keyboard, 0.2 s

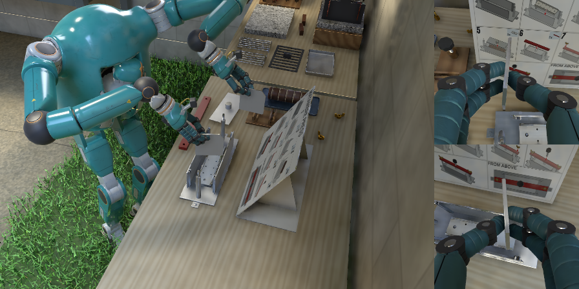R -20 852 980, 69 73 0, -1 1 -100, 0, tips 0 -8 145, 12 7 146, -12 7 147. L 125 818 1182, 71 67 -22, -28 -1 -96, 0, tips 0 8 145, 12 -7 146, -12 -8 146. Base. Camera 1066, 2 67 74, 100 -3 0

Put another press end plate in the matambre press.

R> a13 f24 s10 e8 L> a40 f4 s5
